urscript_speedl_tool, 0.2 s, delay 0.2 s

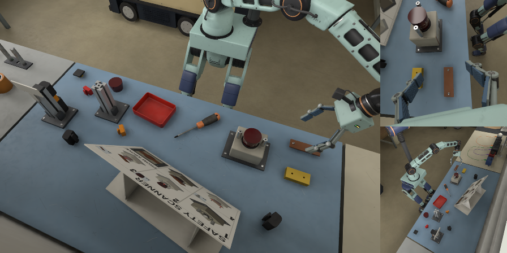R 399 668 394, -48 88 6, 14 1 99, 117. Base. Camera 1573, 0 84 53, 100 0 0

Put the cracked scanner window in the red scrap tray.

speedl(in_tool([0.042, -0.004, -0.036, -0.48, -0.30, 1.11]), a=5)
rq_move(48)
set_base([0.000, 0.000, 0.00])
